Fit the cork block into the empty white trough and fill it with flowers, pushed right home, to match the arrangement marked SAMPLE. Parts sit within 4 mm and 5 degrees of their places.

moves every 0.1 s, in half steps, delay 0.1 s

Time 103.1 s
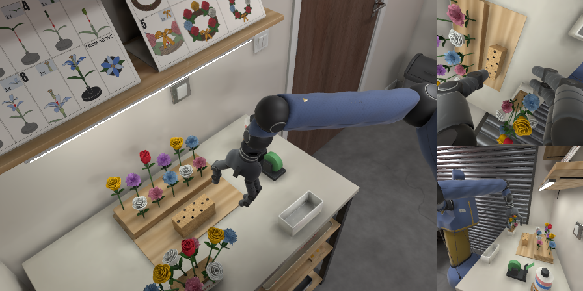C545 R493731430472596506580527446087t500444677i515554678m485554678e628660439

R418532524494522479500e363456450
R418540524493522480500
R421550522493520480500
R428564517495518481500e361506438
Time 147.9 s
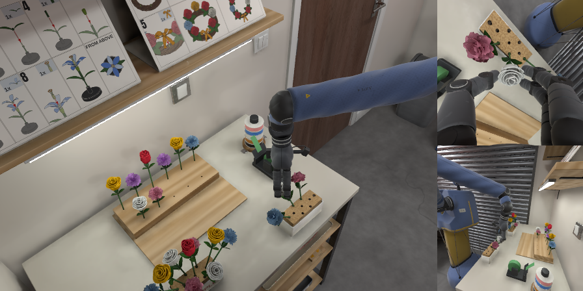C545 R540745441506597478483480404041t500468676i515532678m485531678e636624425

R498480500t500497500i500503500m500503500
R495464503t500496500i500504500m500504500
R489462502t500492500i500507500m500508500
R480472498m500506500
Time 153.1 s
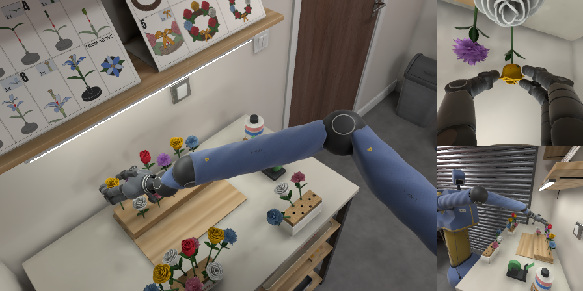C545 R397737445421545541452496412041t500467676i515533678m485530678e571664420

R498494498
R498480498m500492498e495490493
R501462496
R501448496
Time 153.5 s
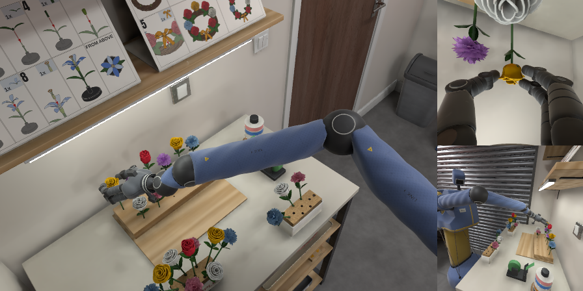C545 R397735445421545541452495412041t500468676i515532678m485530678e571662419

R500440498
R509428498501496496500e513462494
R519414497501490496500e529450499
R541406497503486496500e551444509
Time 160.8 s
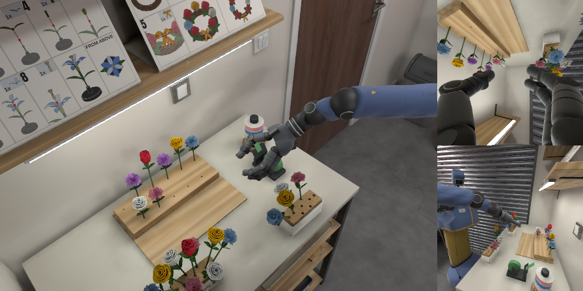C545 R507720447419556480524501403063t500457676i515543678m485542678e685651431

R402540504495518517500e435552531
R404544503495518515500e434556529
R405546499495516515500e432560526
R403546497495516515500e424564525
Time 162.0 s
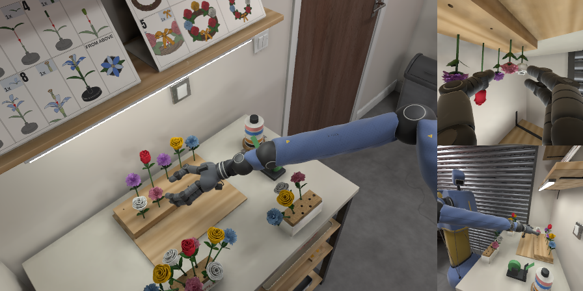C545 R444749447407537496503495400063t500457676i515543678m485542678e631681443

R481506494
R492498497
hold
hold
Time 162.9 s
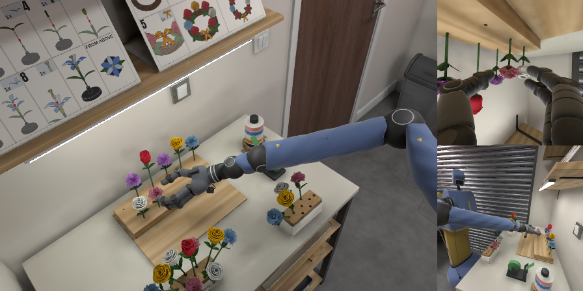C545 R438752447407537496502495400063t500457676i515543678m485542678e622685442

R470508495t500505500e469508494
R476506496i500495500m500495500
R487504496t500505500i500496500m500495500
R496498497t500505500i500496500m500495500
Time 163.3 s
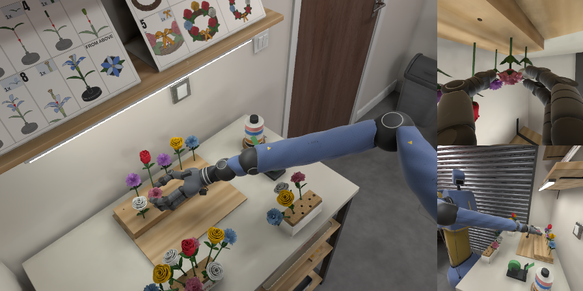C545 R431754446407537496502495400055t500461676i515539678m485538678e616686441

Rt500505500i500496500m500496500
Rt500505500i500496500m500496500
Rt500499500i500500501m500500501
Rt500504499i500498500m500497500
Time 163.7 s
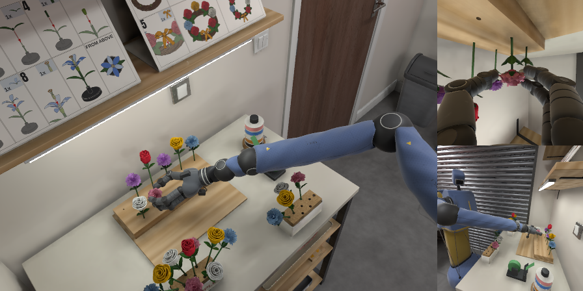C545 R431754446407537496502495400047t500465677i515535678m485534678e615686441

Rt500508498i500494499m500494499
Rt500512497i500491498m500491498
Ri500491498
Rt500512497i500490498m500490498
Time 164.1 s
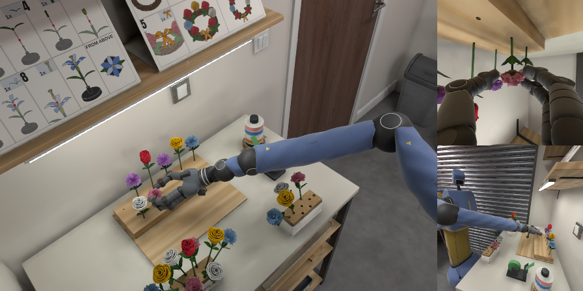C545 R431754446407537496502495400045t500467676i515535678m485533678e615686441

hold
hold
R499480496
R499460496
R501450496
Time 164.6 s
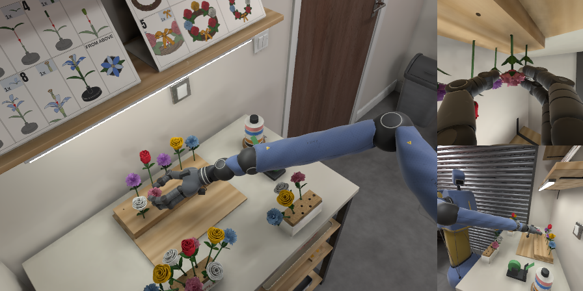C545 R431752446407537496502495400044t500467676i515534678m485533678e615686441

R503454496
R512460488e512476500
R526466478502498500500e524476502
R545462466504494499500e546472504
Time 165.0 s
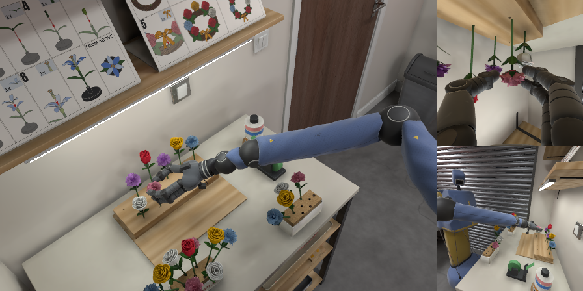C545 R434742444407537496502495400044t500467676i515534678m485533678e620678441

R563454457506490499500e560468505
R572450448508488499500e571462503
R577452445510486500500e573464501
R579454445511484498500e578462498
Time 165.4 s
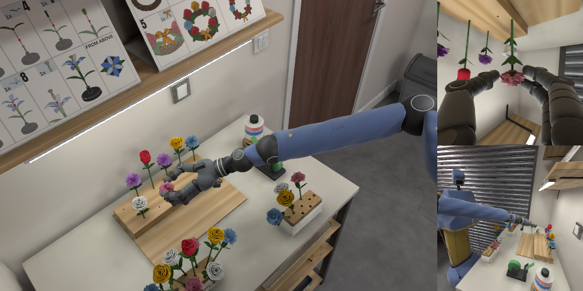C545 R447733435408537492509501400044t500467676i515534678m485533678e631672442

R579456447511482498500e574464495
R580456450511482498500e574468493
R582456450513480498500e579466490
R584460450513480498500e576470487
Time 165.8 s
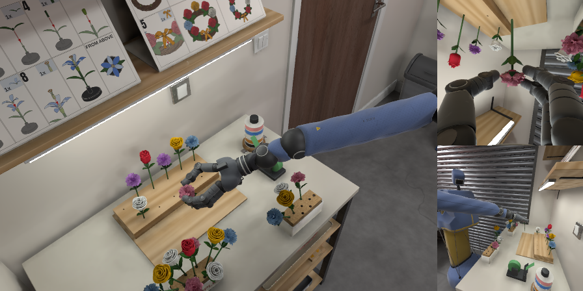C545 R466724424409539485520509403044t500467676i515534678m485533678e649663441

R584462450513480498500e582470485
R586462453514480499500e581474482
R588464453514478499500e579478480
R590468453513478498500e584478477
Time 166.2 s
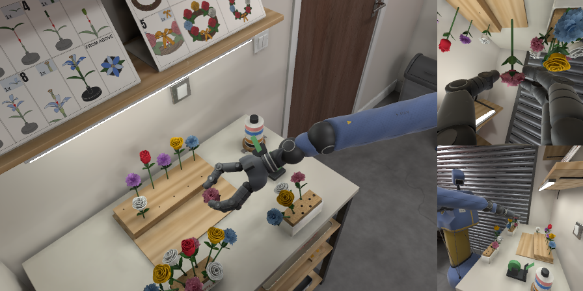C545 R485716414412541477534520408044t500467676i515534678m485533678e666655437

R591470456513478498500e582482474
R593474458514480499500e585486471
R592478462514480499500
R596482465513480496500
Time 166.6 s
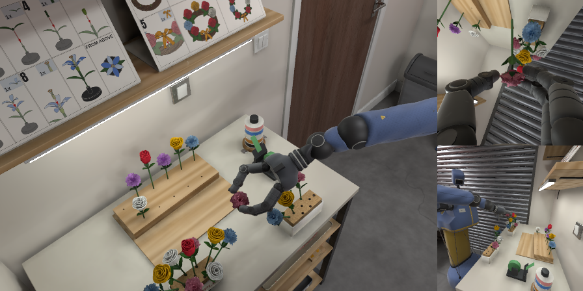C545 R506710405416545469546529416044t500467676i515534678m485533678e685650431

R598486467513480496500
R601494472513480498500e590508462
R601502480511482498500e589514459
R600512488511482498500e584526461
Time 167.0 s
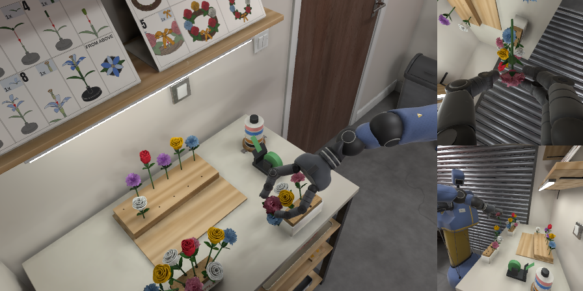C545 R529708399421549463557536427044t500467676i515534678m485533678e705651423

R596524495511484498500e584532461
R592538509511486498500e576538463
R584550521509486498500e563540469
R569564535505490497500e547542478
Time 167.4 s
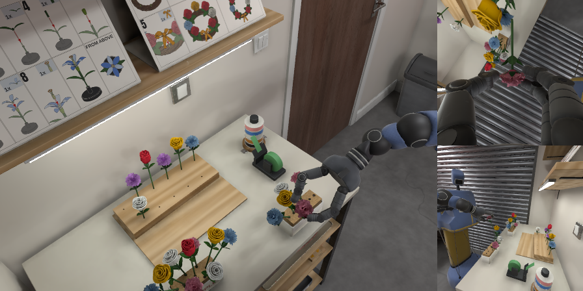C545 R550715400425552459564542436044t500467676i515534678m485533678e723657414

R553572542e533540486
R536574547e517532495
R522568545
R510552534e499528508
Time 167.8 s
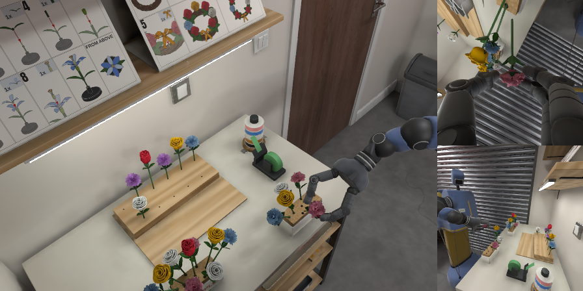C545 R561731410427553457567542438044t500467676i515534678m485533678e731665411

R502534521e501530508
R499516508502500498500e499520506
hold
hold
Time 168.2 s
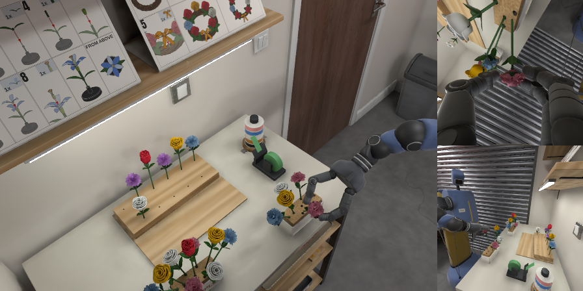C545 R562738414427553457567542439044t500467676i515534678m485533678e730670413

hold
hold
hold
R498500500496500499500
R495502503494500497500
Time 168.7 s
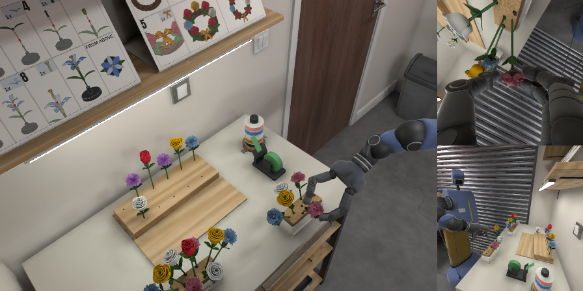C545 R562738414427554457567542439044t500467676i515534678m485533678e730670413

R493504505492500497500
R493504503492502497500
R496504501
R498506502
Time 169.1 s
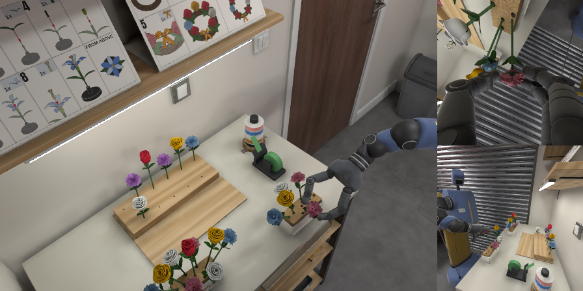C545 R561739415428553454568537436044t500467676i515534678m485533678e728670415

R500506502
R497508504
R497508504
R498508502
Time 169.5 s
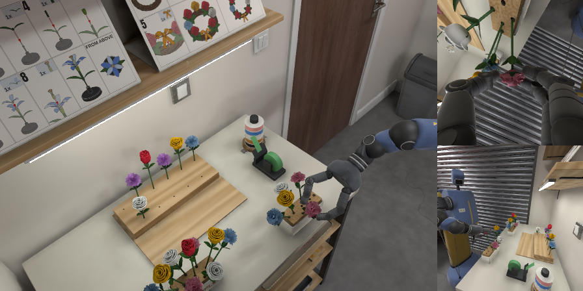C545 R560741417428553454568537436044t500467676i515534678m485533678e727671415

R498506502
R498506502
R498506502
R497508504
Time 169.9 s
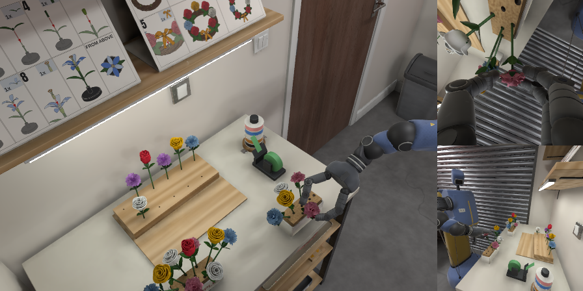C545 R560743418428553454568537436044t500467676i515534678m485533678e726671416

R497508504
R498508502
R498506502t500511498m500490497
R498506502
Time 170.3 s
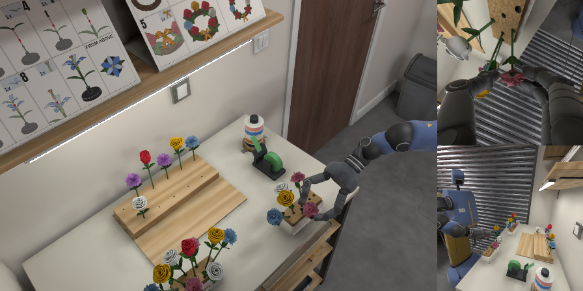C545 R560745419428553454568537436044t500467676i515534678m485533678e725672417

R498508502
R498508502
hold
R500496498
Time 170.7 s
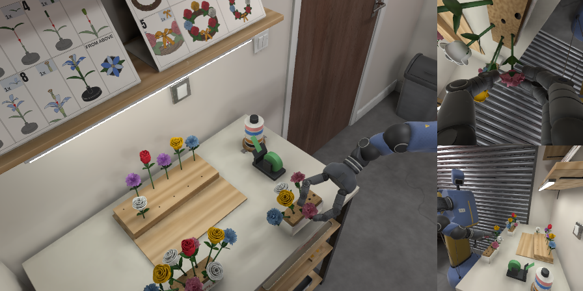C545 R559747420428553454568537436043t500467677i515533678m485533678e724673418

hold
R498498498
hold
hold
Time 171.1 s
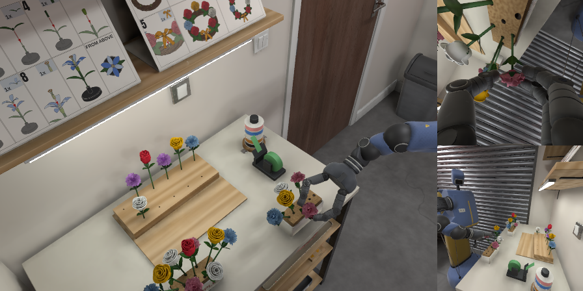C545 R559747420428553454568537436043t500467677i515533678m485533678e725673418

hold
R500498498t500509498i500494499m500492499
Rt500503499i500498499m500497499
R500498498t500499500i500501500m500501500
Rt500498500i500502500m500502500
Rt500497500i500503500m500503500
R502496498t500496500i500505500m500504500
R513486504t500492500i500507500m500507500
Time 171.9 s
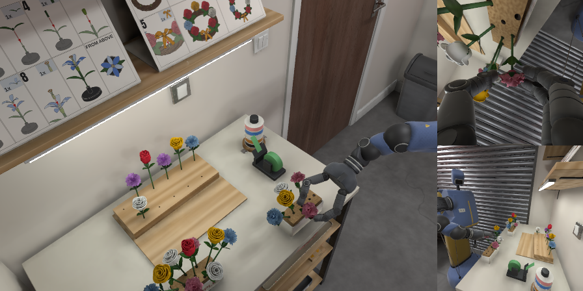C545 R560747420428553455568537436049t500464677i515535678m485536678e725673417

R522476512t500494500i500504500m500505500
R523474518500502500500t500497500m500502500
R518472526498504500500
R500462543496510501500
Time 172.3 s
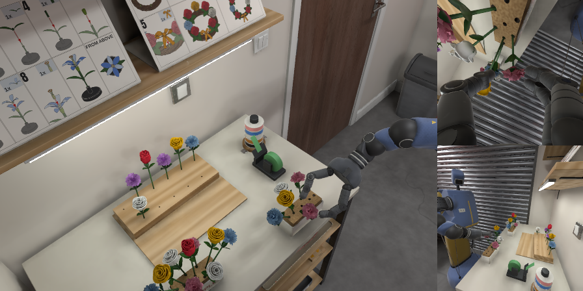C545 R564744423428553455567537435060t500458677i515540678m485541678e728673415

R481454562494516501500t500498500i500502500m500501500e493490503
R460454572492522501500
R444458571492524501500
R430466569491528502500m500501500
